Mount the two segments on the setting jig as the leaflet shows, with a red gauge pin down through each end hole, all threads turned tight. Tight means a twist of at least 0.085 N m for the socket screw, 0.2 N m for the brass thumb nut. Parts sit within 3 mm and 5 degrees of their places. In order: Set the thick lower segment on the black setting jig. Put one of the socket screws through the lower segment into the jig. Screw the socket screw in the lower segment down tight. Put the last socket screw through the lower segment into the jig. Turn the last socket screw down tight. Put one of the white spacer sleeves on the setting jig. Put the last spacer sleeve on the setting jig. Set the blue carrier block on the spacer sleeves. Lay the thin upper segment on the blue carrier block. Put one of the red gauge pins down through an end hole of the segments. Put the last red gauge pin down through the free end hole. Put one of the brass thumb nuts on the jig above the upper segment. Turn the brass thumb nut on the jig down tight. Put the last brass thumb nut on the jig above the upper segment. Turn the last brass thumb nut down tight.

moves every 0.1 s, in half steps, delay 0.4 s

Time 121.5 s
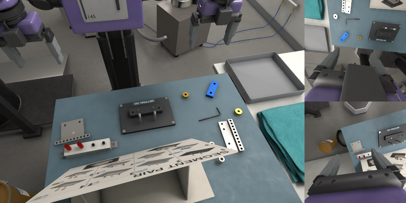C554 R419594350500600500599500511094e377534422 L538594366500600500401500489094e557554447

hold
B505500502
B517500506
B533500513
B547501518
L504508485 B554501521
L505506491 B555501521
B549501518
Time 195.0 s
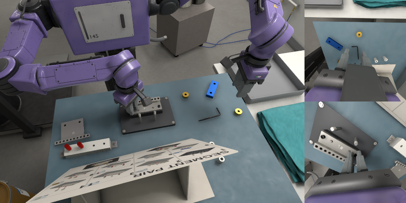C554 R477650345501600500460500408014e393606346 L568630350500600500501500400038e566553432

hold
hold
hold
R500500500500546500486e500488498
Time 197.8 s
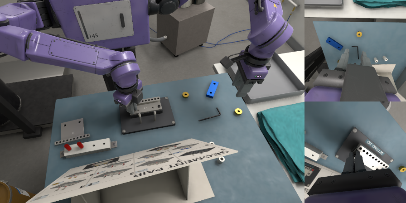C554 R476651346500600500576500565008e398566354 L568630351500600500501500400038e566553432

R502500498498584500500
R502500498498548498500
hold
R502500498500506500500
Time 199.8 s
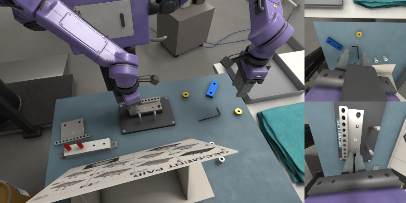C554 R476651345500600500540500408008e412548370 L568630351500600500501500400038e566553432

R502500500500500500510 L489506484
R498498500500498500506 L478512463
R494480499500496500500 L461524436
R483458497500488500540e476476514 L447534414
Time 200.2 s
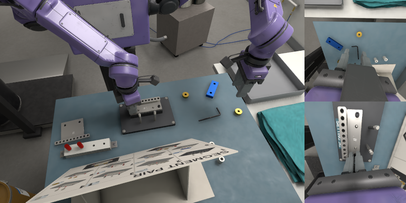C554 R476651345500600500540500408008e412548370 L568630351500600500501500400038e566553432

R449444486500464500540e439472508 L433540394
R409442477500434500540e396478495 L426544385
R373452467502410500540e355492482 L426548385
R351460460500398500500e335508481 L429550390
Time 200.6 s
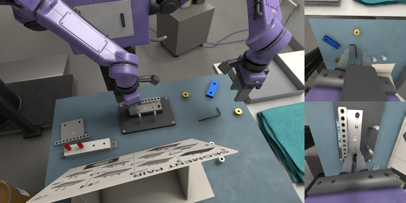C554 R476648345500600500542499409024e410547371 L563633342500600500501500400038e562552421

R343466459500394502500e327526486 L442552410
R343468459500394502500e327540499 L457552434
R348470463500396502500e337552509 L478546463
R354472464500402502500e353558521 L491536481
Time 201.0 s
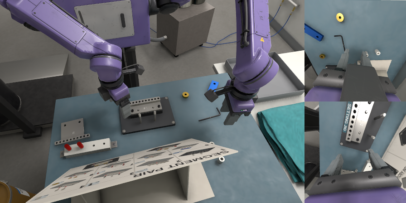C554 R461640341501600500572499431094e389544369 L552640325500600501501501400038e553558401

R371476469500416502500e380556524 L499522494
R392480474500434502500e409548525
R422486481500458502500e439534520 L500502500
R447490485498476502500e462522516
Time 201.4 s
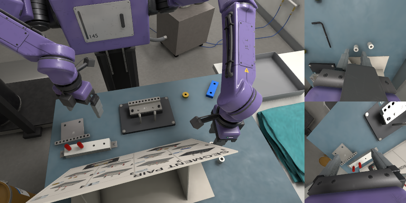C554 R431633334502600500600498493094e360552371 L545650313500600501501501400038e548564391

R472494491e483510509
Re494504503
R496500499500500502500
hold
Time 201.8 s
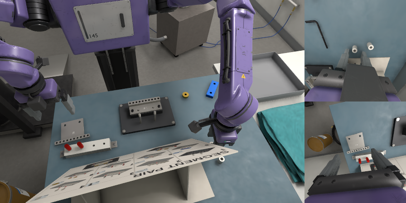C554 R416630330501600500597498524094e346559375 L545651313500600500501500400038e548564391

hold
hold
L500510502
L501520504
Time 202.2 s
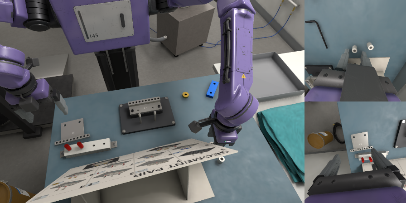C554 R414630329501600500597499526094e345560375 L545651313500600500501500400038e548564391

L501530504
L503532504
L502530502
L500524500
L500518500
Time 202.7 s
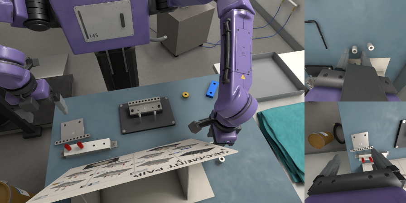C554 R414630329500600500597500526094e345560375 L545653314500600500501500400038e548565391

L500512500
L500506500
hold
hold
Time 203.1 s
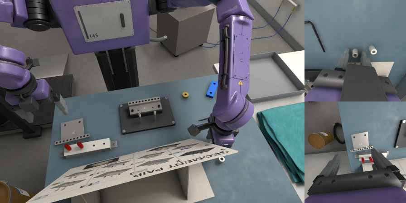C554 R414630329500600500597500526094e345560375 L545658314500600500501500400038e548567389

L500500500500500500462
hold
hold
hold
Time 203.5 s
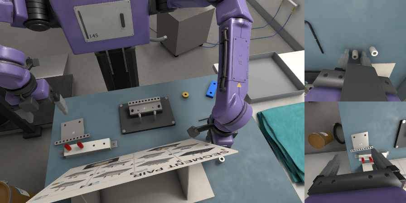C554 R414630329500600500597500526094e345560375 L545659314500600500501500400038e548568389

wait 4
L500478500
L500456502e506484513
L503420508e509468527
L507400517e510458537
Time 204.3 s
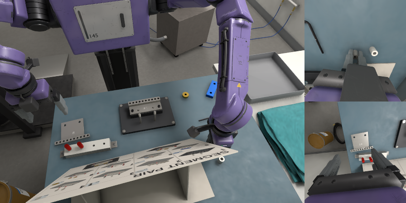C554 R414630329500600500597500526094e345560375 L545659314500600500501500400017e548568389

R500498502 L506386534500506502500e513444551
L496392551502514502500e517442562
L466414563502530500500e515446564
L432442568502548500500
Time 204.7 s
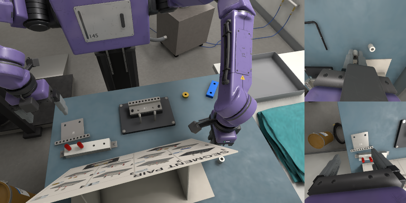C554 R414630329500600500597500526094e345560375 L546648315500600500501500400017e549563393

L397470562502562500500
L375486553502568502500
L363498541502570500500e484486501
L360500534500570502500e480492487
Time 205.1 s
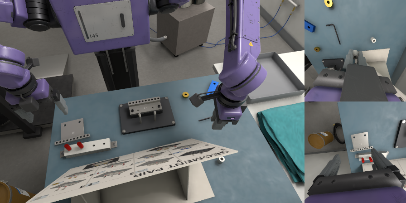C554 R414630329500600500597500526094e345560375 L541632324500600499486499401017e552553404

L359502528500572502500e474496476
L360504526500572502500e464498467
L362508521500570502500e459502460
L369512518500564502500e456508457
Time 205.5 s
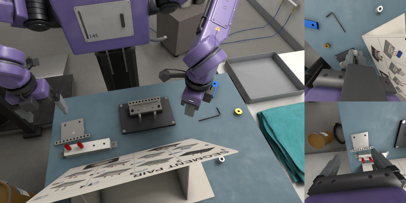C554 R414630329500600500597500526094e345560375 L516630333500600500443500418017e549550406

L389522513500550502500e459510458
L415530510500536502500e463514464
L448534507e475512472
L476532504500508500500e487512482
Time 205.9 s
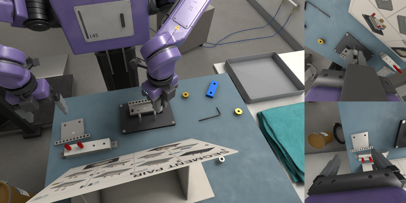C554 R414630329500600500597500526094e345559375 L493632336500600500415500447017e543549400

L494522501500502500500
hold
L500502500
hold
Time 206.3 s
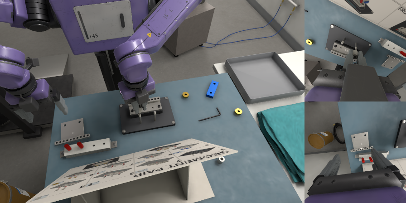C554 R414630329500600500597500526094e345559375 L484637337500600500410500457017e538551395

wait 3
L500502500
L500506500
L500512498
L502514498
L502514498
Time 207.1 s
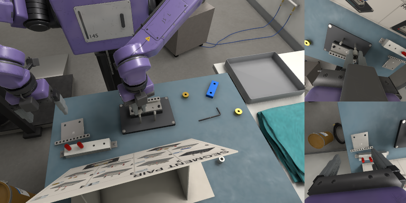C554 R414630329500600500597500526094e345560375 L484638337500600500410500457017e537552394

L500514500
L500514500
L500514502
L500514500
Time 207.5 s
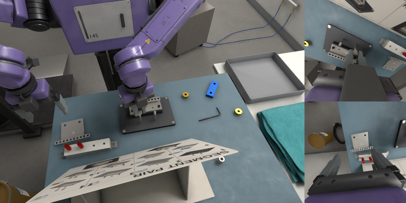C554 R414630329500600500597500526094e345560375 L484640337500600500410500457017e537553393

L500514500
L500514500
L500512500
L500514502
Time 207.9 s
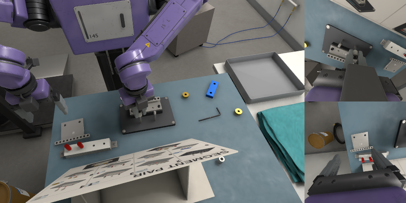C554 R414630329500600500597500526094e345560375 L484643337500600500410500457017e537553392

L500514500
L500514500
L500514500
L500514500
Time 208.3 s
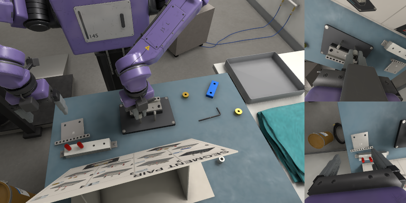C554 R414630329500600500597500526094e345560375 L484645337500600500410500457017e537554392

L500514500
L500512500
L500512500
L500514500e505510493
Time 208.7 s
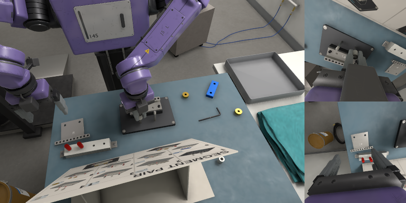C554 R414630329500600500597500526094e345560375 L484648337500600500410500457017e536555391

L500514502
L500514500
L500514500
L500514500
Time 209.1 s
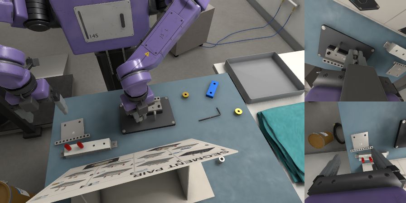C554 R414630329500600500597500526094e345560375 L484650337500600500410500457017e536556390

L500514500
L500514500
L500514500
L500514502
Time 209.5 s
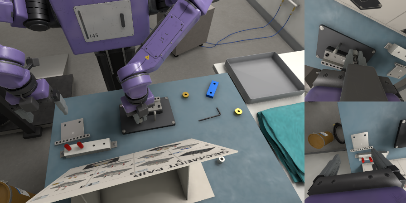C554 R414630329500600500597500526094e345559375 L484652337500600500410500457017e536557389

L500514502
L500510500
L500506500
hold
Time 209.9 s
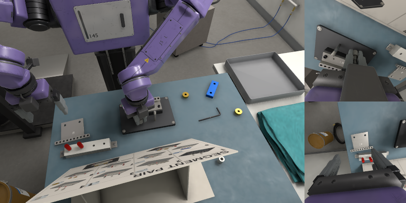C554 R414630329500600500597500526094e345559375 L484655337500600500410500457017e536558388

hold
L500500500500500500510
L500494500500500500509
L500476500
L500450500
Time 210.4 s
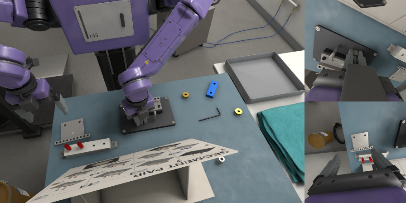C554 R414630329500600500597500526094e345559375 L484656337500600500410500457017e536559388

L504424499e513474528
L516410499500504500500e522474533
L551420491500526500500e548492534
L590442483500552500512e571512535
L629468472500576500500e591538533
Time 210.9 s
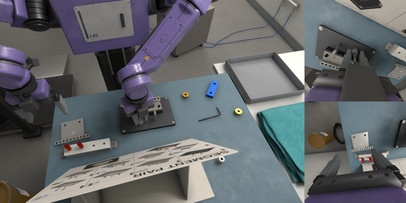C554 R414630329500600500597500526094e345560375 L484647337500600500410500457026e536555390

L651486467500588500500e595556533
L662496461502594500500e588564530
L661500457500598498500e573566524
L660502449500598498500e555564515
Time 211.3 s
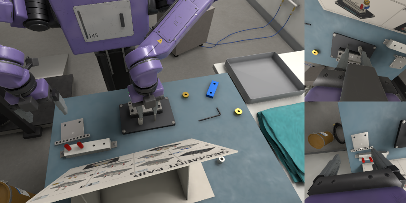C554 R414630329501600500597499526094e345560375 L497638334499600500402499481038e547556397

L656502439500598498500e537562502
L648502425500598498500e513560480
L635504410500596498500
L600512398500590498500
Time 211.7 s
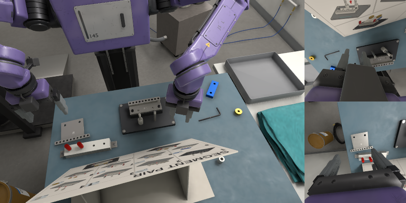C554 R414630329500600500597500526094e345560375 L528637326499600500410499544038e561567401

L562526396498580498500
L522550415498566498500
L501568443498550498500
L495566468498530498500
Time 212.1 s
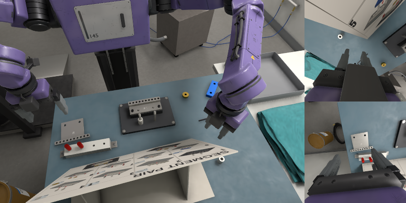C554 R414630329500600500597500526094e345560375 L548637313499600501442499581038e560577395

L496552487
L497530494
L498514498
hold
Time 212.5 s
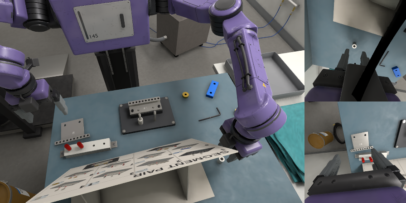C554 R414630329500600500597500526094e345560375 L551647301500600501472499596038e551586385

hold
hold
hold
hold
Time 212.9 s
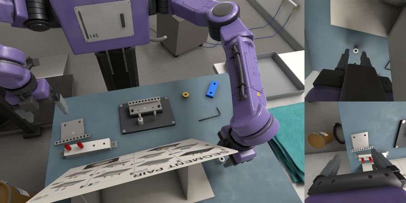C554 R414630329500600500597500526094e345560375 L551651301500600500473500596038e551588384

L498508502
L498518502
L499530504
L498534502e504518501
L498532502e504520497
L498526500
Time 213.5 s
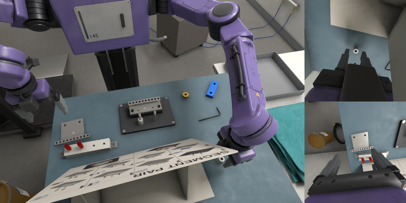C554 R414630329500600500597500526094e345560375 L550653301500600500473500596038e551588384

L500518500
L500510500
hold
hold
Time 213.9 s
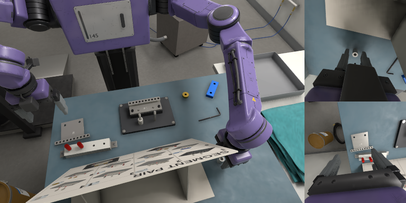C554 R414630329500600500597500526094e345560375 L550657301500600500473500596038e552591384

L500502500500500500462
hold
hold
hold
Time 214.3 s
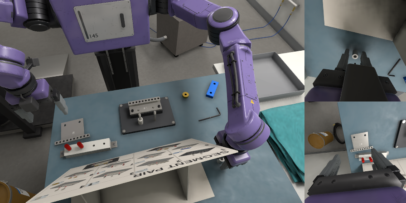C554 R414630329500600500597500526094e345560375 L550659301500600500473500596038e552592384

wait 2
L500478502500498500500
L501452504500494500500
L500414514500476500500
L499390529500458500500
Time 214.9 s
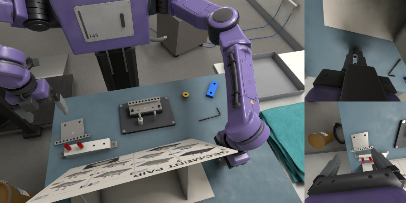C554 R414630329500600500597500526094e345560375 L550659301500600500473500596017e552592384

L489382555500444500500e541428552
L475390579502440502500e550428571
L447418596502436502500e550432579
L420448603502436502500e539440573
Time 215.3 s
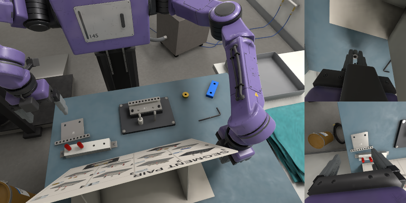C554 R414630329500600500597500526094e345560375 L550645304500600499458501591017e554585387

L395476599502434502500e522448557
L377490590502434502500e504452538
L367498577502434502500e487452518
L363502568502436500500e472450503
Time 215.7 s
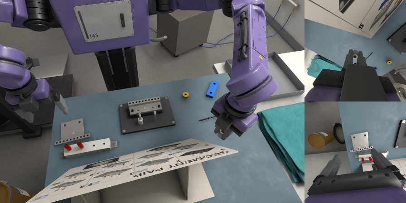C554 R414630329500600500597500526094e345560375 L543632317500600499431501572017e562573399

L362506560502438502500e458450491
L367510551502440502500e450452482
L383520542500452502500e450464478
L408530530500464502500e457478475
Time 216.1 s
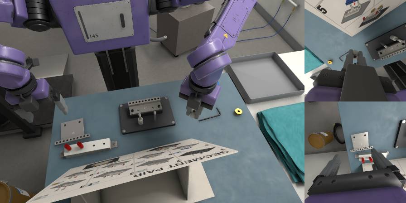C554 R414630329500600500597500526094e345560375 L521630331500600499409501541017e562564404

L442536518e472494478
L471534509e487504484
L490524504e496506490
L498512502500500500500e499504494
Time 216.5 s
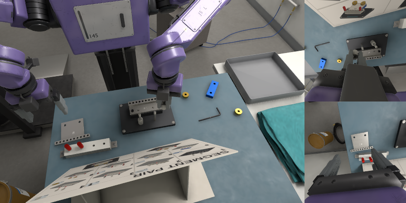C554 R414630329500600500597500526094e345560375 L499634339500600500401500510017e553557401

hold
hold
hold
hold
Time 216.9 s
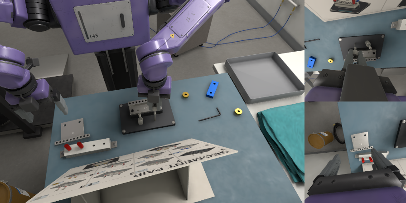C554 R414630329500600500597500526094e345560375 L497638340500600500400500508017e552558399

hold
L500502498
L500506498
L499512496
L499514496
L500514498
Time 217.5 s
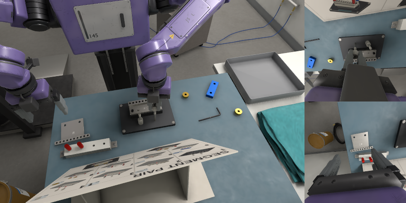C554 R414630329500600500597500526094e345559375 L497638340500600500400500508017e552558399

L500514500
L500514500
L500516500
L500516500
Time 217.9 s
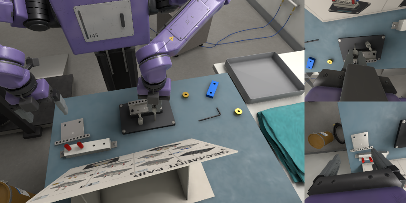C554 R414630329500600500597500526094e345559375 L497640339500600500400500508017e551559398

L500514500
L500512500
L500512500
L500514500
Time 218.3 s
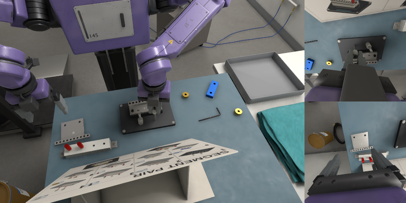C554 R414630329500600500597500526094e345559375 L497642339500600500400500508017e551559397

L500516500
L500516500
L500514500
L500514500
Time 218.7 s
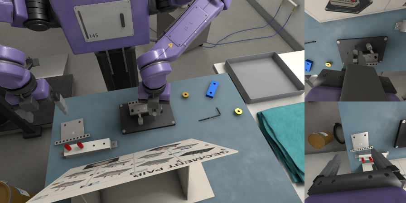C554 R414630329500600500597500526094e345559375 L497645339500600500400500508017e551560396

L500514500e503510495
L500514500e503512495
L500514500
L500512500
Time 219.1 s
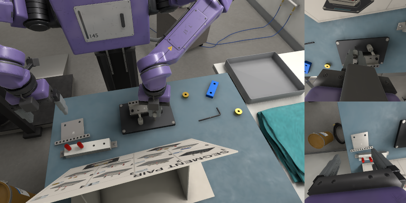C554 R414630329500600500597500526094e345559375 L497647339500600500400500508017e551561396

L500512500
L500514500
L500514500
L500514500
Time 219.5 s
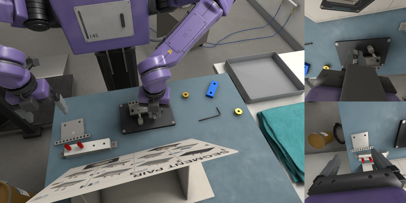C554 R414630329500600500597500526094e345560375 L497650339500600500400500508017e551563395

L500514500
L500514500
L500514500
L500514500
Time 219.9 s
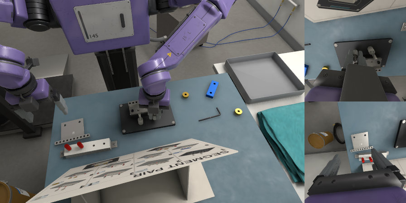C554 R414630329500600500597500526094e345560375 L497652339500600500400500508017e551563394

L500514500
L500512500
hold
hold
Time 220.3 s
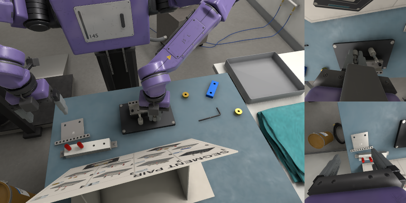C554 R414630329500600500597500526094e345560375 L497655339500600500400500508017e551564393

hold
L500502500500500500510
L500498500
L500480500
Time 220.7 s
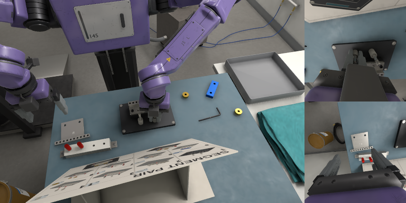C554 R414630329500600500597500526094e345560375 L497656339500600500400500508017e551565393

L500456500e504486513
L500428500e506476521
L505412503e509470529
L527416516500504500500e524472545
